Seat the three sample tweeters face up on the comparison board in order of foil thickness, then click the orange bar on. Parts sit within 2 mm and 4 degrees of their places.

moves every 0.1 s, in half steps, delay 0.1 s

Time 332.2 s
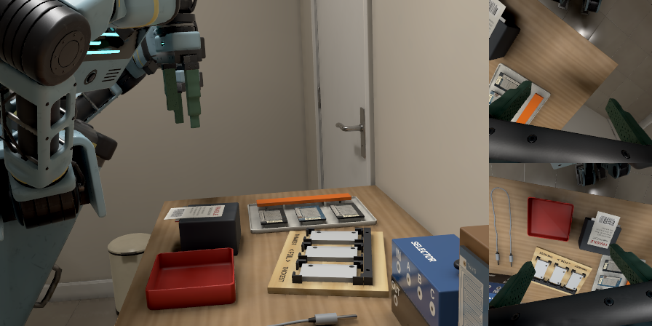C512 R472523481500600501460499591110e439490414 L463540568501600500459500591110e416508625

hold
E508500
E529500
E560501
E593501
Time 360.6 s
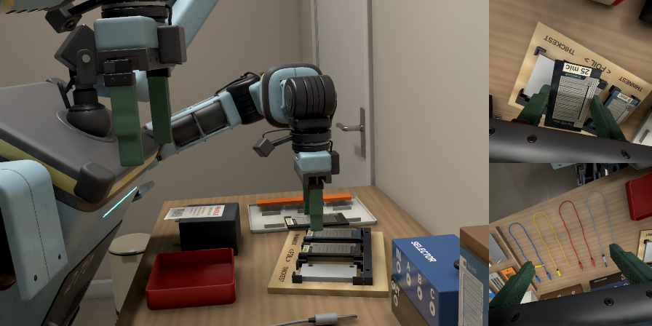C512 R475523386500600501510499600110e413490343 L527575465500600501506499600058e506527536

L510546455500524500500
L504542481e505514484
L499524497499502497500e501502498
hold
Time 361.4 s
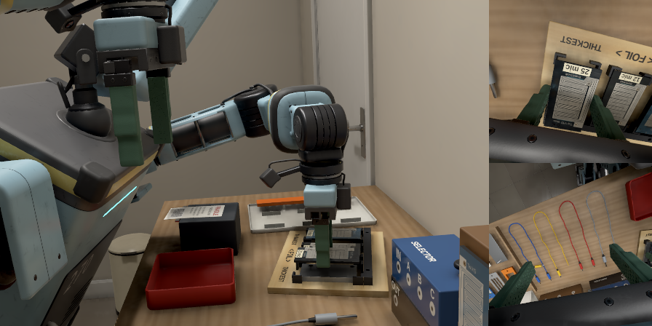C512 R475523385500600501510499600110e413490343 L528585457501600501522499598058e508531531

L500522500
L500518500
L500512500
L500508500
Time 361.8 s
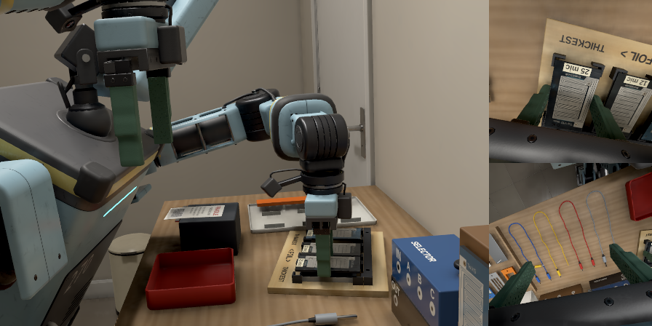C512 R475523385500600501510499600110e413490343 L529589457501600501522499598058e508533531

L500506500
L500504500
L500502500
hold
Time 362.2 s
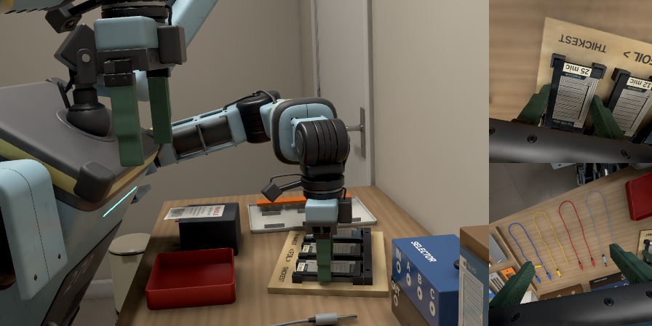C512 R475523386500600501510499600110e413490343 L529591457501600501521499598058e508534531

hold
L500500500501500503516
hold
L500502500500500500500
hold
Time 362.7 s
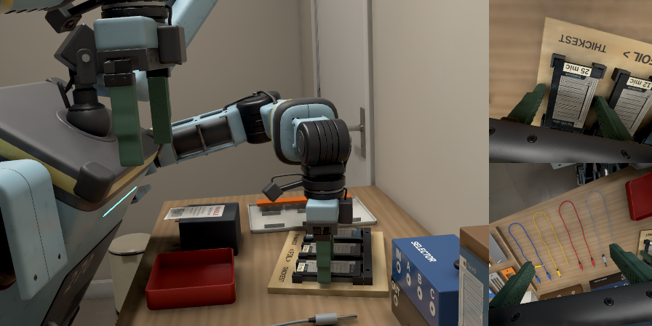C512 R475523385500600501510499600110e413490343 L529591457500600501522499598074e508534530

L500488500
L500468500
L499446513500498500500
L503428539500496500500
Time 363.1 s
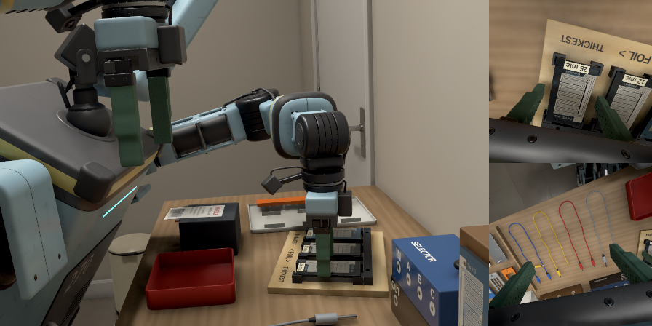C512 R475523385500600501510499600110e413490343 L529584458500600501521499598074e508531532

L505430570500494500472e482466561
L505448601500492500500e476474588
L506466620499492502500e471490604
L506480627499492502500e464498609
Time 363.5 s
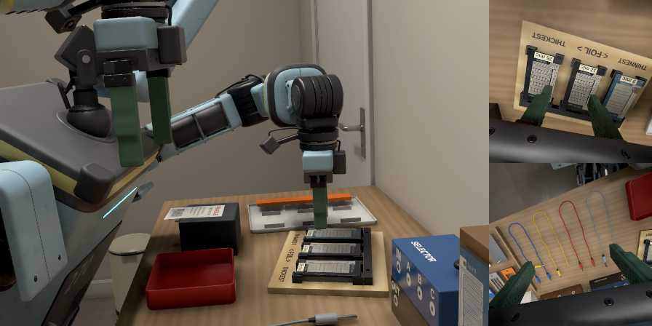C512 R475523385500600501510499600110e413490343 L530572478500600500516500599046e503526550

L508490628502492501500
L508496628502490501500
L508498628500490500500
L507500630500492500500e444518587
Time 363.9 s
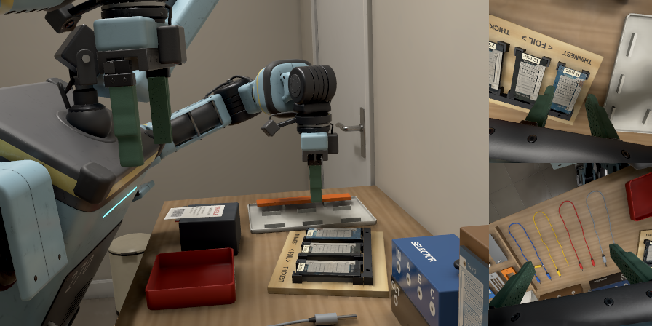C512 R475523385500600501510499600110e413490343 L531571506500600500509500600046e493529572

L505500629502492501500e443518576
L506500627502492501500e444520567
L508502628500492500500e444520560
L508502628500490500500e442520554
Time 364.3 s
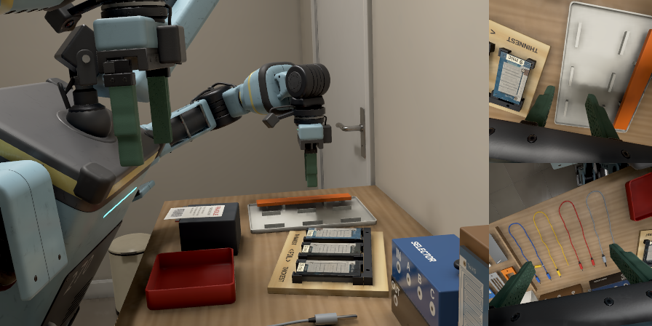C512 R475523385500600501510499600110e413490343 L532571535500600500503500600046e479534588

L506504622502490501500e448518544
L505504612503494499500
L506506592501496498500
L503508565
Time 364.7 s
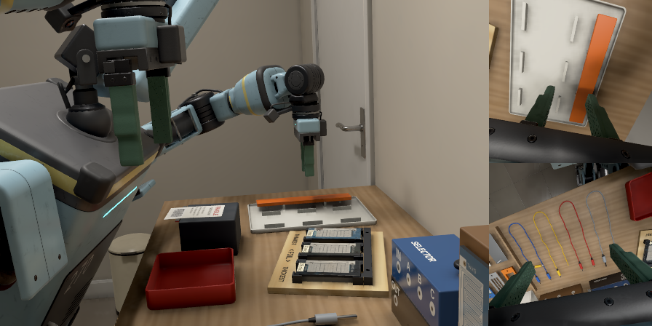C512 R475523386500600501510499600110e413490343 L534572559500600500497500600046e469538596

L502508536
L502504513
hold
hold
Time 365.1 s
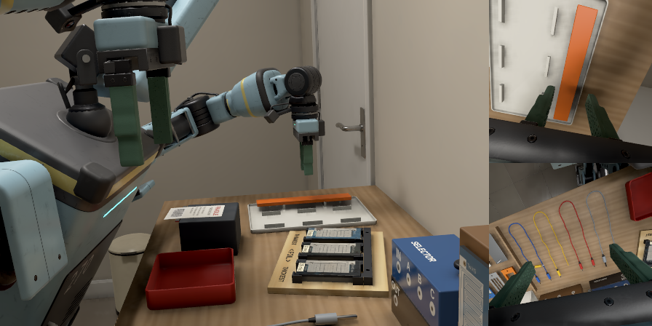C512 R475523385500600501510499600110e413490343 L534573564500600500497500600046e468539597

hold
L494512499
L487526499
L485540498
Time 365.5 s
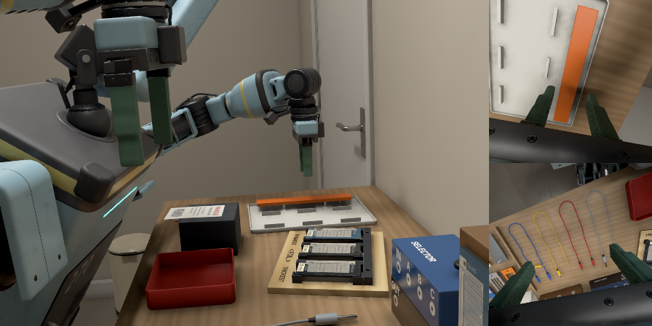C512 R475523385500600501510499600110e413490343 L533576564500600500497500600046e466540598

L489550498
L494556499
L497552501
L497540501
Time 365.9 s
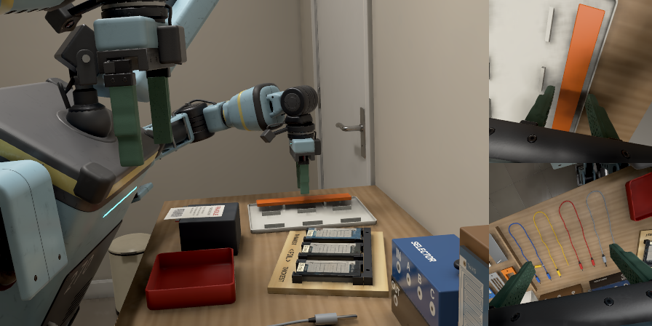C512 R475523386500600501510499600110e413490343 L531587563500600500497500600046e464544600

L500526500
L500512500
L500504500
hold
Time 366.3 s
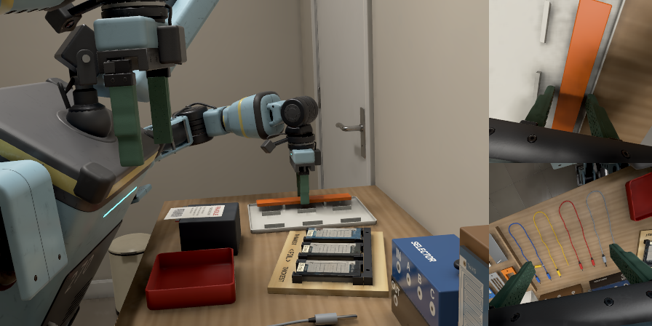C512 R475523386500600501510499600110e413490343 L531591564500600500497500600046e464545600

L500500500500500500460
L500500500500500500460
L500500500500500500460
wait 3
L500500500500500500464
hold
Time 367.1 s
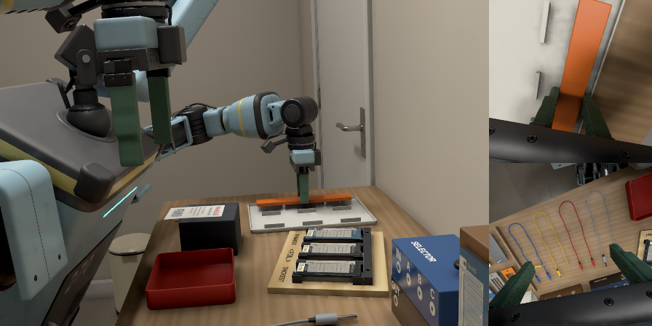C512 R475523386500600501510499600110e413490343 L531591564500600500497500600033e464545600

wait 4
L500478500
L500456496500504500500e506480494
L505438475500518500500
L511430453502532501500
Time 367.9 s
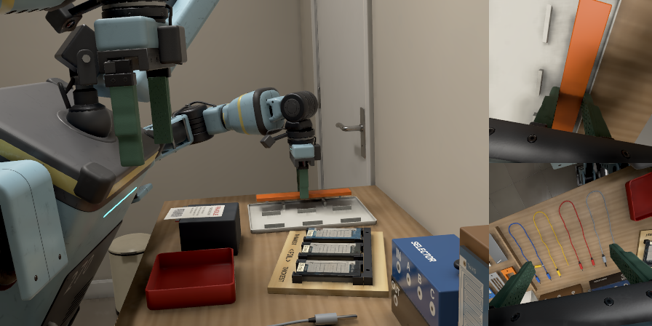C512 R475523386500600501510499600110e413490343 L531584563500600500500500600033e466542599

L516442430502544501500
L519462413500554500500
L520476407498556499500
L519484405498556499500e555474451
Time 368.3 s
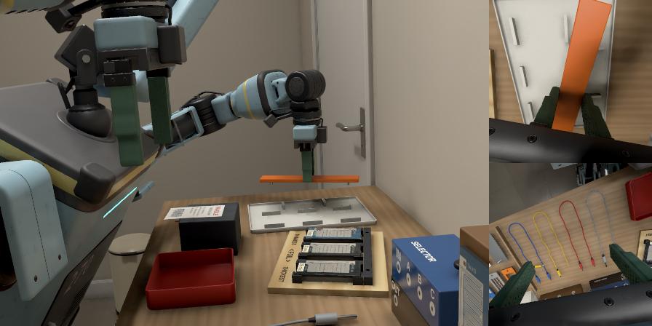C512 R475523386500600501510499600110e413490343 L535573547500600501535499594033e477537590

L519492405500556500500
L519496405500556500500
L519498405500556500500
L519500405498556499500
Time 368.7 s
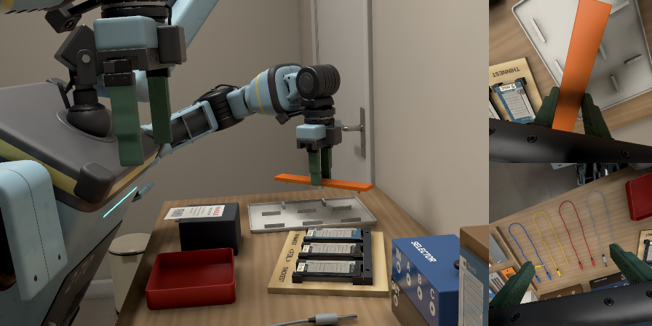C512 R475523385500600501510499600110e413490343 L539572526500600501571500570033e489533578

L519500405498554499500e546488434
L519500405498554499500e545490429
L519500405500556500500e542496425
L519506405500556500500e540500421
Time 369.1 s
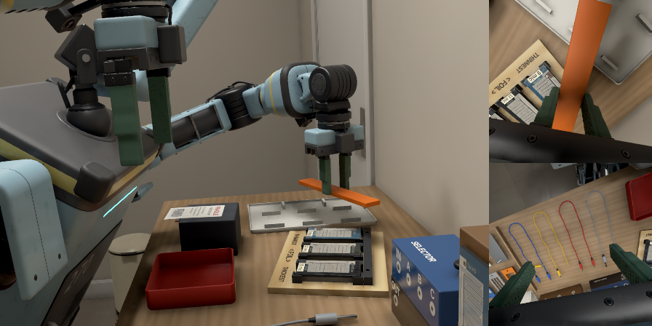C512 R475523386500600501510499600110e413490343 L543572504500600500594500535033e499532562

L521508406498556499500e534496420
L520512407498554499500
L519520409498548499500
L517530417501540498500
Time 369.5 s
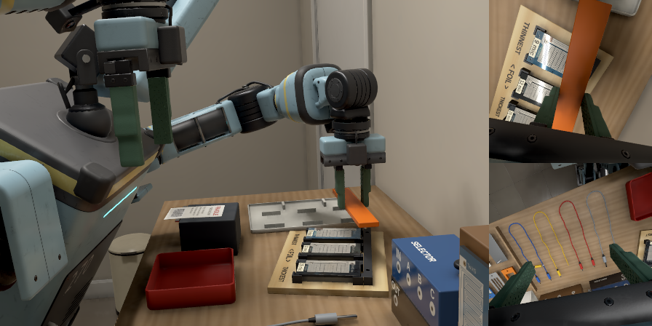C512 R475523386500600501510499600110e413490343 L548574484500600500600500494033e506533544

L511538446501524498500
L504536477
L500522496498500499500
hold
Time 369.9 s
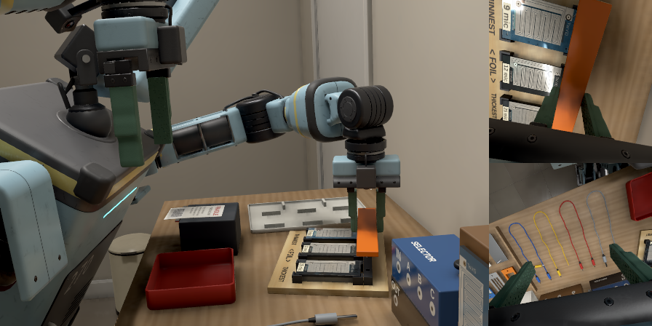C512 R475523385500600501510499600110e413490343 L550581474500600501598500479033e508536537

hold
L500500500
L500502500
L499510502
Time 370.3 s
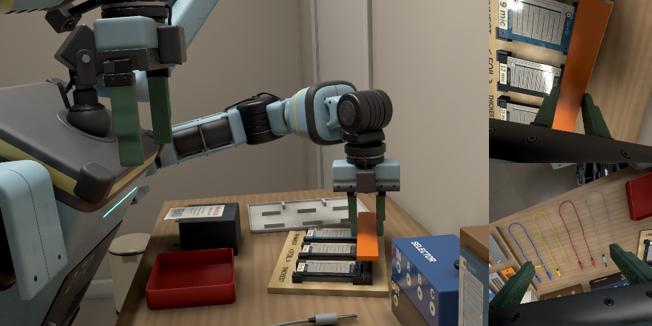C512 R475523385500600501510499600110e413490343 L550582473501600500598499479033e508537538

L500516500499500502500
L500516500
L500510500
L500508500
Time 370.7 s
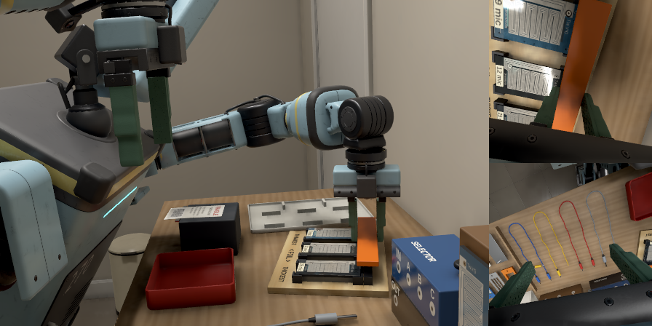C512 R475523386500600501510499600110e413490343 L550585474500600500598500479033e508538538

L500508500
L500506500
L500504500
L500504500
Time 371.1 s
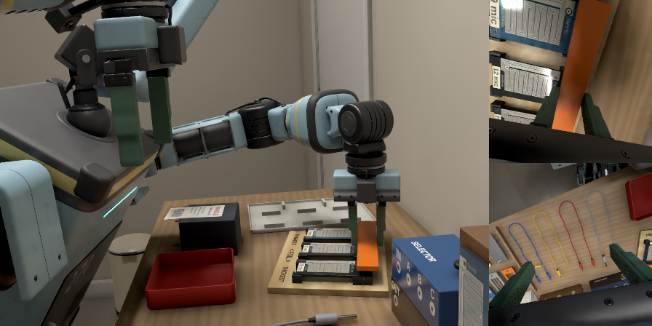C512 R475523386500600501510499600110e413490343 L550586473500600500598500479033e508539538

hold
hold
hold
L500502500
L500506500e502498501
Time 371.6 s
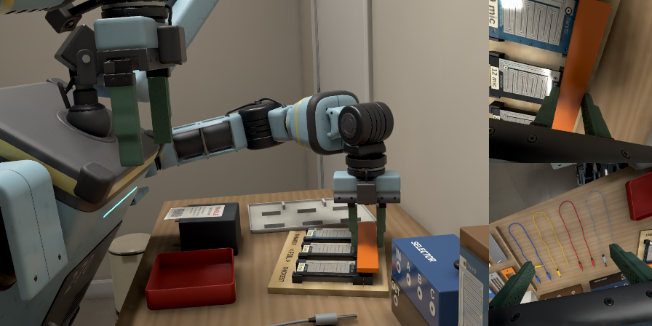C512 R475523386500600501510499600110e413490343 L550587473500600500598500479033e509539538

L500510500e501498503
L500512500e501500503
L500518500
L500526500
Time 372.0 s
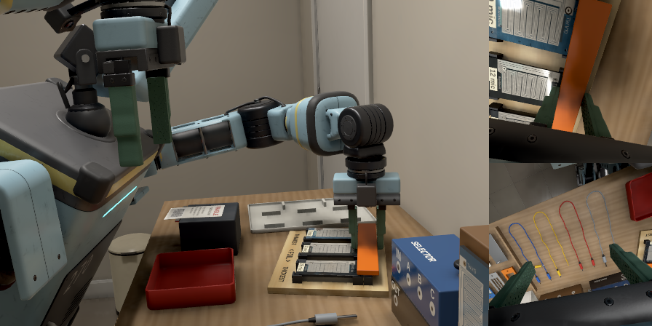C512 R475523385500600501510499600110e413490343 L550588474500600500598500479033e508539538

L500532500
L500536500
L500536500
hold
hold
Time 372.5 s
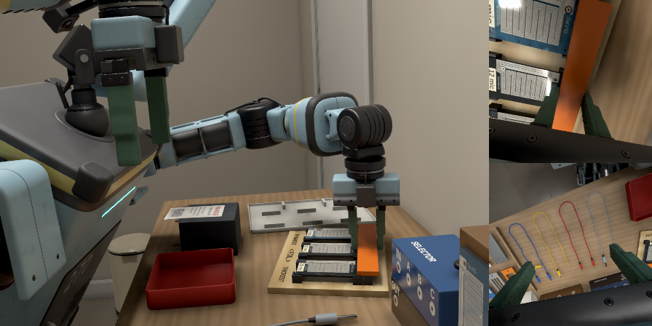C512 R474523386501600501510499600110e413490343 L550588473501600500598499479033e508539538

L500526500
L500514500
L500506500
L500498500
L500496500
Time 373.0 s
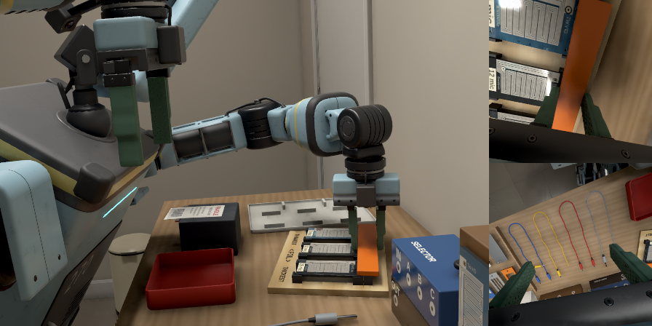C512 R475523386500600501510499600110e413490343 L550588473501600500598499479033e508539539

hold
hold
L500500500500500500500
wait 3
L500498500500500500517
L499494502
L499482502
L499470502
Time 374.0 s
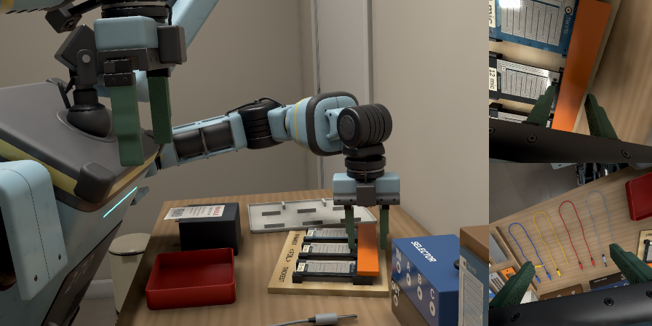C512 R475523386500600501510499600110e413490343 L550587474501600500598499479050e508538539

L495452501
L491436504
L484430507
L476432509e489458507
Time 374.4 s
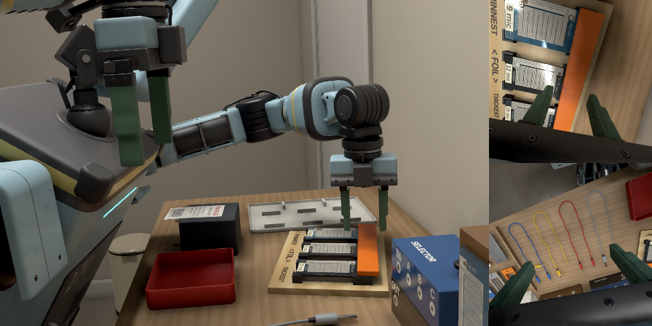C512 R475523385500600501510499600110e413490343 L548575474501600500598499479050e507533539

L467438513e486464520
L462446517e488470521
L467462516e489480522
L472478511
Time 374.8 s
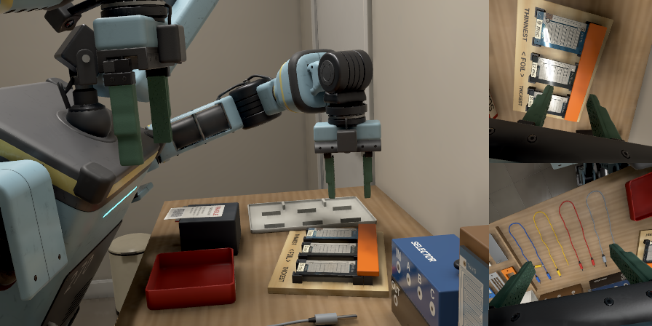C512 R475523386500600501510499600110e413490343 L541562477501600500598499479050e504526544

L485488505
hold
hold
hold
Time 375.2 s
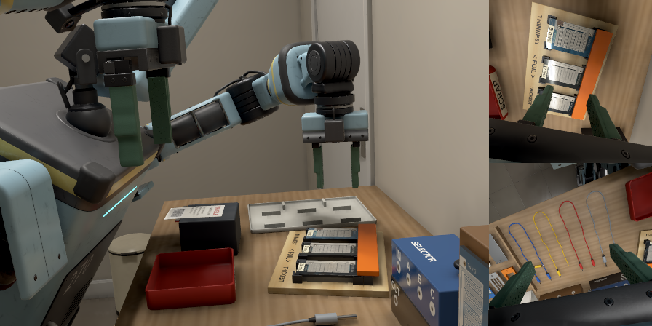C512 R475523386500600501510499600110e413490343 L538560478501600500598499479050e504526545

hold
hold
hold
hold
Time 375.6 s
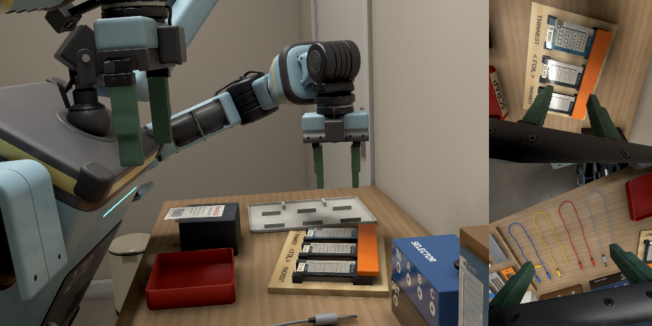C512 R475523386500600501510499600110e413490343 L538560478501600500598499479050e504526545

hold
hold
hold
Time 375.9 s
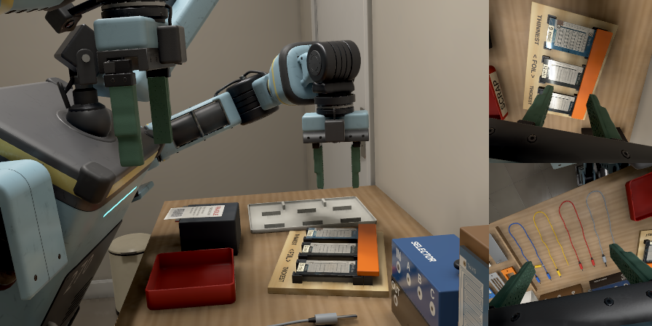C512 R475523386500600501510499600110e413490343 L538560478501600500598499479050e504526545

hold
hold
hold
hold
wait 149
done
